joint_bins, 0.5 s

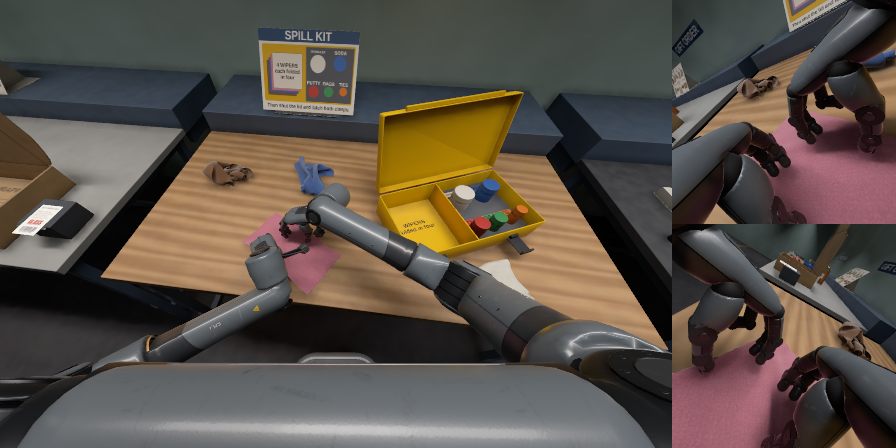R joints 36 13 -53 83 53 -55 -14, 510 129 32, -10 10 -99, 34 94 6, 52, tips 17 13 124, 27 81 125, 6 81 125, -13 40 67. L joints 0 44 -52 121 -16 -83 100, 441 185 34, 13 -6 -99, -81 -58 -7, 52, tips 16 -13 124, 27 -81 125, 6 -81 125, -13 -41 67. Torso joints 716. Base. Head 0 55. Camera 122 0 659, 57 0 -82, 0 -100 0

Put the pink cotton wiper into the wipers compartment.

131 123 126 114 131 129 125 138 128 128 128 128 128 128 128 128 128 128 128 128 126 127 129 121 132 138 130 137 128 128 128 128 128 128 128 128 128 128 128 128 128 128 128 128 128 128
